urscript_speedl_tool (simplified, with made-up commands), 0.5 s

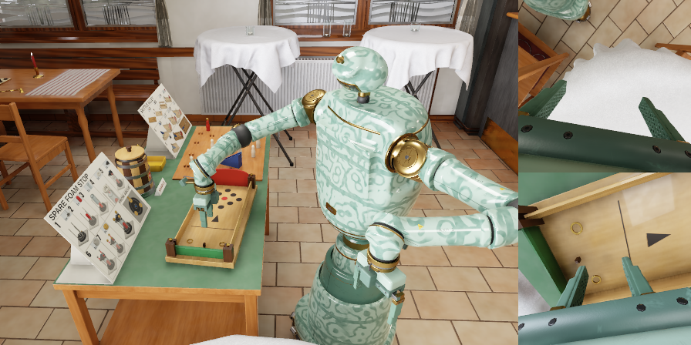R -199 839 1109, -2 100 -1, 21 1 98, 52. L 264 744 651, 0 100 0, 45 0 -89, 110. Base. Camera 942, -1 51 86, 100 2 0

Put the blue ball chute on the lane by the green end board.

right: speedl(in_tool([0.023, 0.237, -0.031, 0.00, 0.00, 0.11]), a=5)
right: rq_move(134)
left: speedl(in_tool([0.000, 0.000, 0.000, 0.00, 0.00, 0.00]), a=5)
left: rq_move(0)
set_base([0.000, 0.000, 0.000])
